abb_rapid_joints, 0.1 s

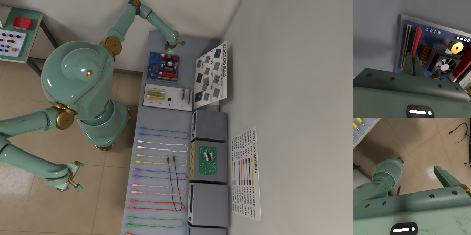R joints 38 143 -29 124 158 -84 25, 300 -457 276, 0 0 -100, 0 -100 0, 110. L joints 62 99 -66 106 116 -86 53, 366 549 59, 0 1 -100, 35 -94 0, 5. Torso joints 232. Base. Camera 630 -348 1371, -1 34 -94, 90 41 14
T_ROB_R: MoveAbsJ [37.7,143.2,-29.4,124.2,158.4,-84.4,25.2], vmax, fine, tool0;
T_ROB_R: g_MoveTo 110.0;
T_ROB_L: MoveAbsJ [61.9,99.4,-66.2,105.7,116.1,-85.7,53.2], vmax, fine, tool0;
T_ROB_L: g_MoveTo 4.9;
Set_torso [231.8];
Set_base [0.0,0.0,0.0];

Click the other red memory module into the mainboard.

T_ROB_L: MoveAbsJ [61.6,99.0,-66.5,105.4,115.5,-85.1,53.0], vmax, fine, tool0;
T_ROB_L: g_MoveTo 0.0;
Set_base [0.0,0.1,0.0];
